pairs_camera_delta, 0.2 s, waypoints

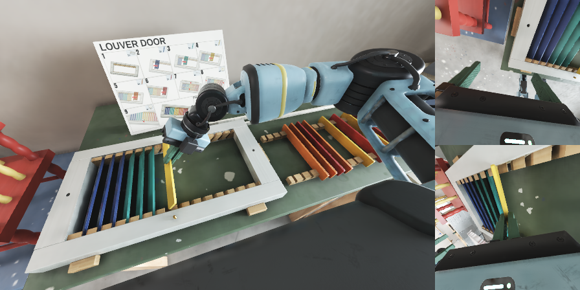R -138 41 417, -60 66 44, 73 25 63, 5. L -396 122 195, 0 63 77, 96 -22 18, 110. Base. Camera 1257, 0 -63 -77

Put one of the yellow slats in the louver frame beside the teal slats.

R: position x=-3 y=+3 z=+3 rotation rx=+0.7 ry=+0.3 rz=+0.3 grip=-5 | L: position x=+0 y=+0 z=+0 | base forward=+0 left=+0 turn_left=+0.0
